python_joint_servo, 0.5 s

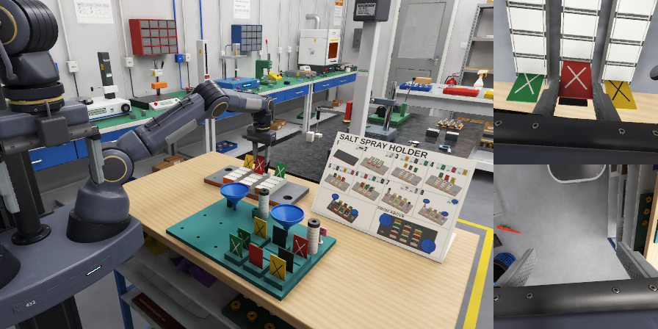R joints -44 19 -3 80 -14 93 41, 376 -29 381, 0 0 -100, 0 100 0, 110. L joints 66 46 -46 45 34 77 -2, 123 796 114, 0 1 -100, -100 -9 0, 44. Torso joints 579. Base. Camera 869 -176 601, -60 70 -39, 76 65 0
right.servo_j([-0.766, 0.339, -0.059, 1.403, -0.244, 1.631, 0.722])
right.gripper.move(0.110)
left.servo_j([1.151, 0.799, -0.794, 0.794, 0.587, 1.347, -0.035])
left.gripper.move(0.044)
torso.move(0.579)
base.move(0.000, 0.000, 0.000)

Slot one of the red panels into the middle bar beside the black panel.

left.servo_j([1.108, 0.812, -0.829, 0.879, 0.616, 1.278, -0.062])
left.gripper.move(0.034)
